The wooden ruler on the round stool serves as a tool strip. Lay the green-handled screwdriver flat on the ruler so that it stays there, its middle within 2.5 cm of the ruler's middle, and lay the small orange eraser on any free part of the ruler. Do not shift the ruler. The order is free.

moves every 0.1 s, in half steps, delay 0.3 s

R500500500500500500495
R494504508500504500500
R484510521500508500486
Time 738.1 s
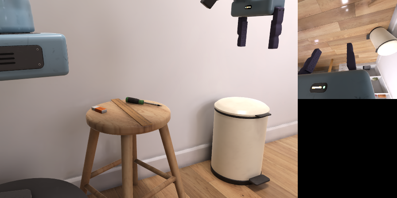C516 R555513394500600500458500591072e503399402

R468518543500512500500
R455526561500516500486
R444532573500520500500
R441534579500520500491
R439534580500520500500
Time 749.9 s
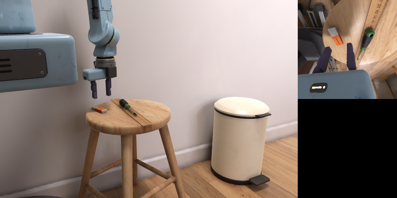C516 R464559458500600500574500568043e452427455

R496536498
R500530500
R499522498
R496514495500500500460
R496506498500500500460
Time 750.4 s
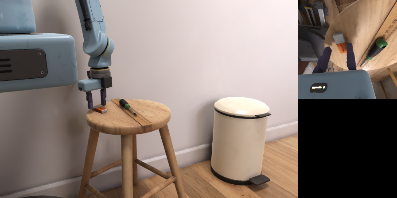C516 R461568456500600500569500572043e442437459

R497502497500500500460
R497500497500500500466
hold
hold
hold
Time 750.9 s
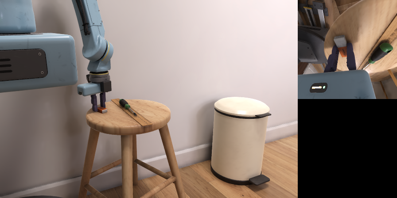C516 R460570456500600500569500572021e440439459

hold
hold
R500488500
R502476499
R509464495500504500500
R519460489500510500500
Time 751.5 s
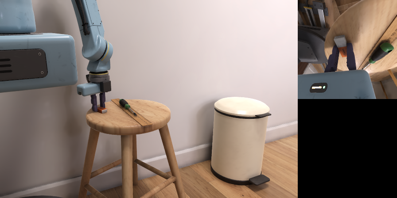C516 R460569456500600500569500572021e440438459

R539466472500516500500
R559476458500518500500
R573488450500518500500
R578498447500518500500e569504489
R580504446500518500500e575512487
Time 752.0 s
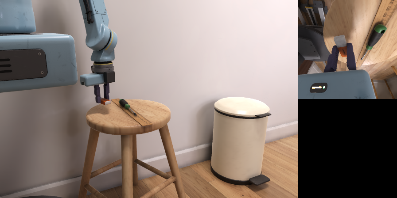C516 R468560450500600500576500565022e447430456

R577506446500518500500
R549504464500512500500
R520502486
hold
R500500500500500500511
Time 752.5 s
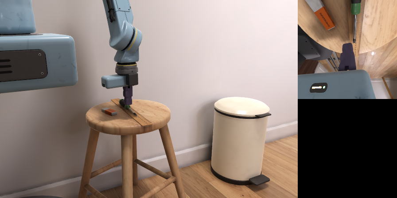C516 R487560437500600500585500552000e464433453

R491498508500496500500
R474498522500490500531
R453498540500482500500
R434496552500478500522
R436496551500478500500
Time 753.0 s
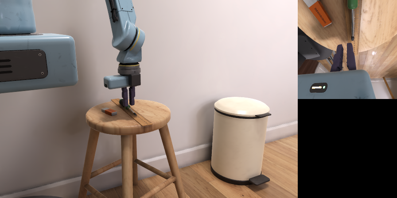C516 R485560439500600500584500555021e462432454

R449496542500482500500
R469498526500488500500
R486498512
R497500503
hold
